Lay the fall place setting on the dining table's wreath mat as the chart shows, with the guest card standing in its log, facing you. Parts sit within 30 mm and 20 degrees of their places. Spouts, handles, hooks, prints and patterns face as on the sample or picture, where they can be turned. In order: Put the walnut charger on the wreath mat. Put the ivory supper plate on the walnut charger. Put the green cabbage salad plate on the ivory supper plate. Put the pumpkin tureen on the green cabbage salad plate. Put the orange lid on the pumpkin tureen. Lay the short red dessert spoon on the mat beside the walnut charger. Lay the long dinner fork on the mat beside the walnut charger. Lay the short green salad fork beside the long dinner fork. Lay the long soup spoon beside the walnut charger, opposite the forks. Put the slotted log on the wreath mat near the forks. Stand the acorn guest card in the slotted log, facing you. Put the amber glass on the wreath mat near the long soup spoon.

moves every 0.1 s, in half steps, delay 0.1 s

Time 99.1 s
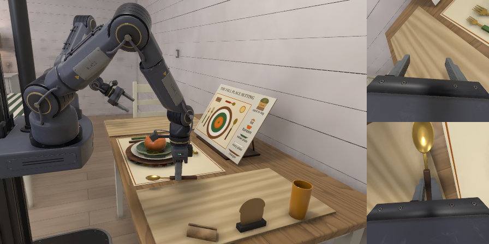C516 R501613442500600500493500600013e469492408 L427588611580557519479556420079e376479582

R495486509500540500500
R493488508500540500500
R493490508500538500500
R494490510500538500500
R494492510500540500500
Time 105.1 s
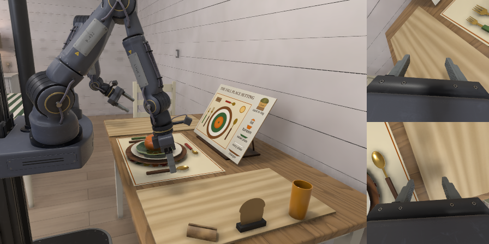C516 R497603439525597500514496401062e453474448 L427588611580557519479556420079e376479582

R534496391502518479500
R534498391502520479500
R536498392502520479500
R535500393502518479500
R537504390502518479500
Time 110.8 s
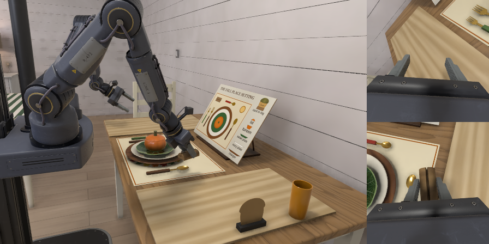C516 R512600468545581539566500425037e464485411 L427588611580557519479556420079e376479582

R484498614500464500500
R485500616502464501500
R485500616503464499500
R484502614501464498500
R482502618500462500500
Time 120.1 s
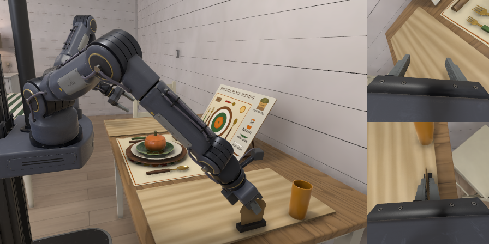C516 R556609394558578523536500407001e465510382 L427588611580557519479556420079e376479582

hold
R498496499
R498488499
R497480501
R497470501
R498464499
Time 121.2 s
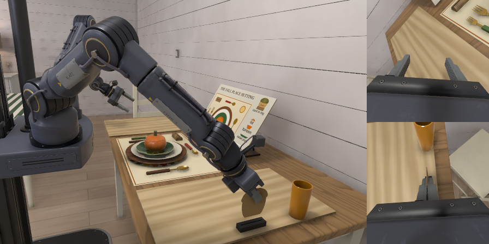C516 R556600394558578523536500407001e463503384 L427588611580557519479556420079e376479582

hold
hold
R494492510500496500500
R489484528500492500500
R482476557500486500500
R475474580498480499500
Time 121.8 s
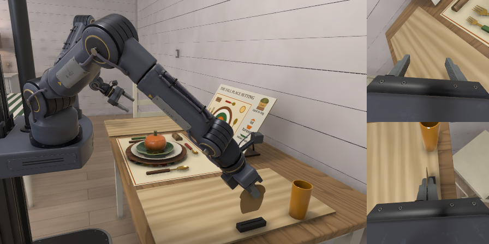C516 R555598398557579525540500408001e462502385 L427588611580557519479556420079e376479582

R468476599500474500500e492474514
R465480607500472500500e494478515
R464486608500474500500e501482520
R465488613500474500500
R466490609500474500500
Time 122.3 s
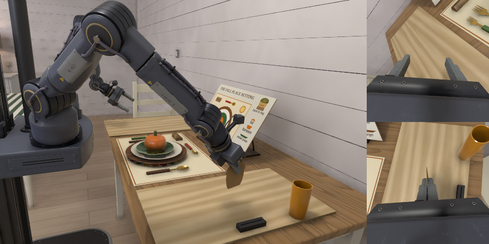C516 R547594424550579536559499419001e461495389 L427588611580557519479556420079e376479582

R464490608500472500500
R463492612502472501500
R464494610502474501500
R463496612500474500500
R463496606500474500500
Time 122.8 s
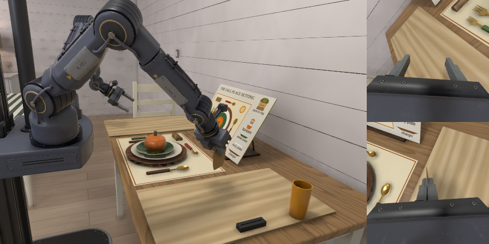C516 R538592453540579547577500436001e464492397 L427588611580557519479556420079e376479582

R462496608500472500500
R462498608500472500500
R464498608500474500500e523508545
R465498607500474500500e522510547
R463498606502474501500
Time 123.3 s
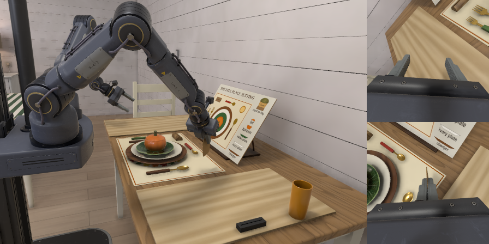C516 R529592481527579555590500456001e469492409 L427588611580557519479556420079e376479582

R462498610502474501500
R463500606500474500500
R463502606500474500500
R463502606500474500500
R462502608501472498500
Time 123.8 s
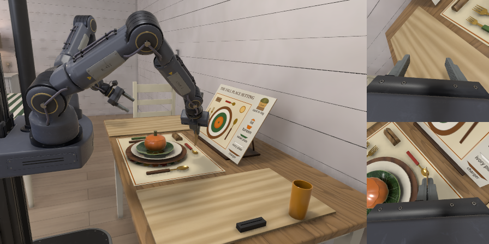C516 R519592509513579560598500478001e474495425 L427588611580557519479556420079e376479582

R464502604501474498500
R464504604502474501500
R464506604502474501500e511540571
R464508604500474500500e508544574
R465508602500474500500
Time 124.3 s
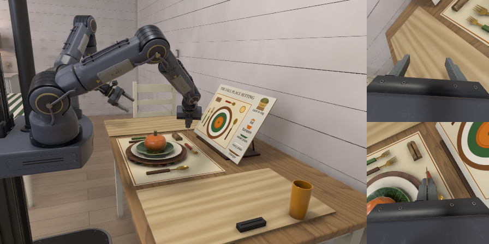C516 R510594537498579562600500502001e477502444 L427588611580557519479556420079e376479582

R462508603500474500500
R463514601501474498500
R465516600501474498500
R468522593502476501500
R470526583502478501500
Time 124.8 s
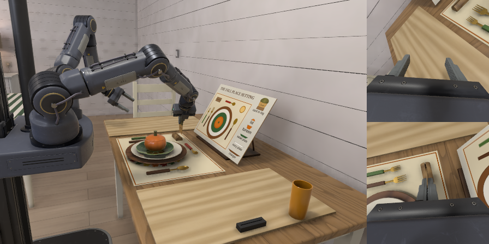C516 R501598564484579559597500526001e475515466 L427588611580557519479556420079e376479582

R477528560500482500500
R486520535501488498500
R494510515
hold
hold
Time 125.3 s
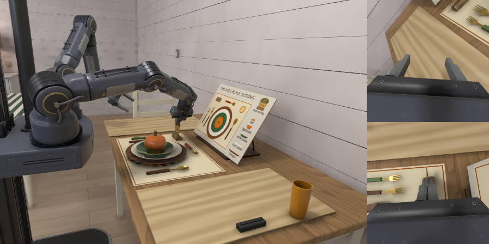C516 R497604576477579557593500537001e471530480 L427588611580557519479556420079e376479582

hold
hold
hold
R501496496
R502496494
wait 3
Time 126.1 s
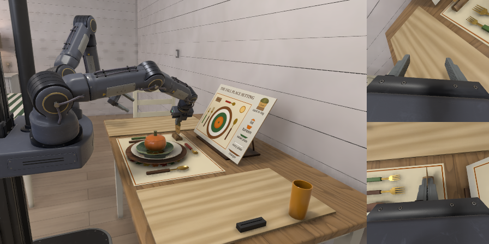C516 R497603576477579557593500537001e471529480 L427588611580557519479556420079e376479582

R497500497
R497504497
R499508497
R498510499
R498510499
R499510497
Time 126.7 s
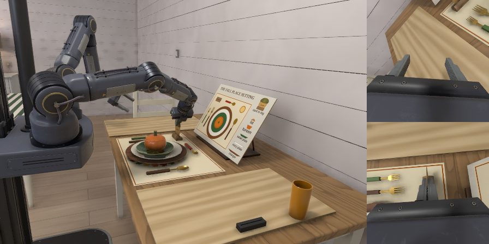C516 R497605576477579557593500537001e471530480 L427588611580557519479556420079e376479582

R499510497
R499508497
R499508497
R499508497
R499508497
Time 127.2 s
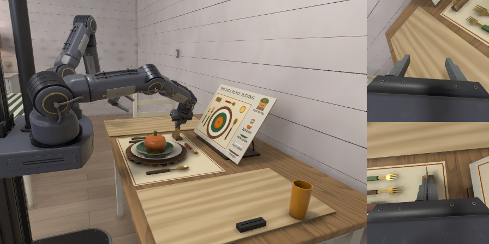C516 R497608576477579557593500537001e471533481 L427588611580557519479556420079e376479582

R499508497
R499506497
hold
R497498497
hold
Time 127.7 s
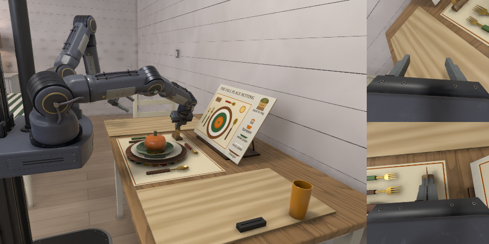C516 R497609576477579557593500537001e471534481 L427588611580557519479556420079e376479582

R499498497
hold
hold
hold
R499498497500500500523
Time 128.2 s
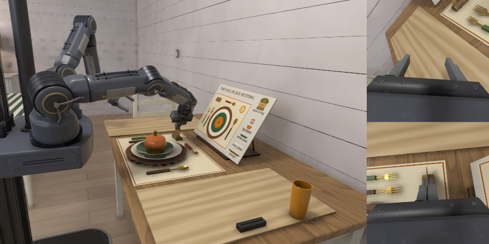C516 R497609576477579557593500537001e471534481 L427588611580557519479556420079e376479582

hold
hold
hold
hold
hold
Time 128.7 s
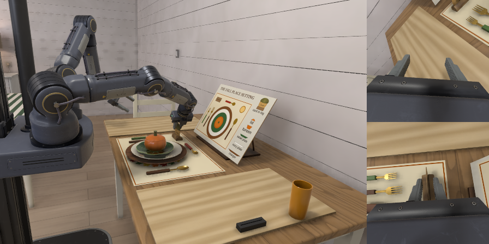C516 R497609576477579557593500537024e471534481 L427588611580557519479556420079e376479582

R498490495
R500474489
R505456483
R509440476
R518432460502508501500
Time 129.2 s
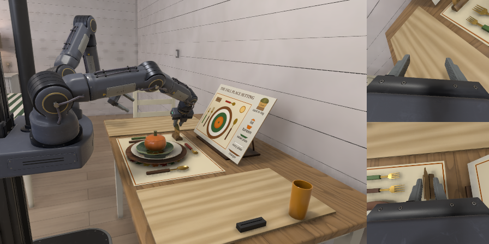C516 R498603574478579557593500537024e472529479 L427588611580557519479556420079e376479582

R530432441502520501500
R541444422500530500540
R549456407500536500540
R554468401499536502540
R558472396499538502540
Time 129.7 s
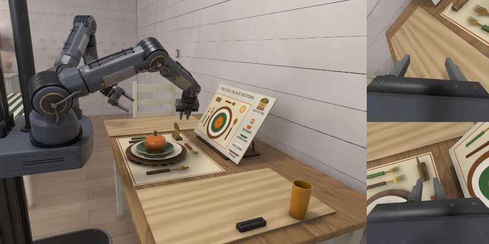C516 R507589556491579561599500515024e475510463 L427588611580557519479556420079e376479582

R558478396500538500540
R558482394500538500540
R561486393500538500526e496466434
R560488395500538500500
R558488394500536500500
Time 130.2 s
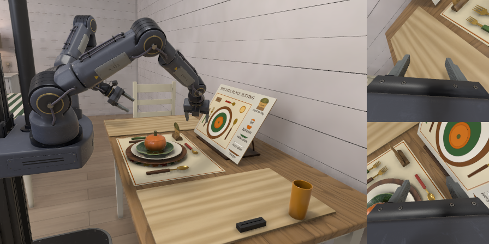C516 R523585529512578561598500481081e474496444 L427588611580557519479556420079e376479582

R559490392500536500500
R559492392500538500500
R558494394500538500500
R560494390500538500500
R560494390500538500500
